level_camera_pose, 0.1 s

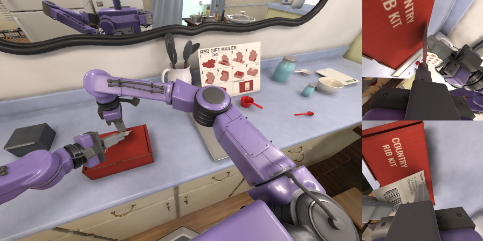R -246 439 374, 0 100 0, -31 0 95, 0. L -221 401 300, 51 40 76, -17 -82 55, 0. Base. Camera 553, 0 72 69, 100 0 0
R439610343500600500469500595000 L445600325551540576483418555000 B500500500

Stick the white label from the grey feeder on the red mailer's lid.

R439616342 L445602323551540576483418555000
